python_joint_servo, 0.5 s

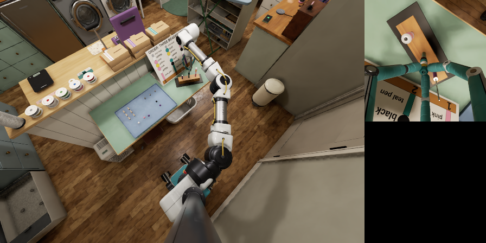R joints 104 53 -84 54 86 -101 -91, 666 -591 149, 0 0 -100, -2 100 0, 12, tips 0 -14 199, 9 5 198, -10 6 198. Torso joints 254. Base. Camera 129 -47 952, 27 -23 -93, -66 -75 0
arm.servo_j([1.816, 0.923, -1.468, 0.935, 1.503, -1.771, -1.584])
arm.gripper.move(0.012)
arm.move_thumb(0.000, -0.014, 0.199)
arm.move_index(0.009, 0.005, 0.198)
arm.move_middle(-0.010, 0.006, 0.198)
torso.move(0.254)
base.move(0.000, 0.000, 0.000)

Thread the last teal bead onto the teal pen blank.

arm.servo_j([1.818, 0.920, -1.468, 0.929, 1.503, -1.772, -1.587])
arm.gripper.move(0.013)
arm.move_thumb(0.000, -0.015, 0.199)
arm.move_index(0.010, 0.006, 0.198)
arm.move_middle(-0.011, 0.007, 0.198)
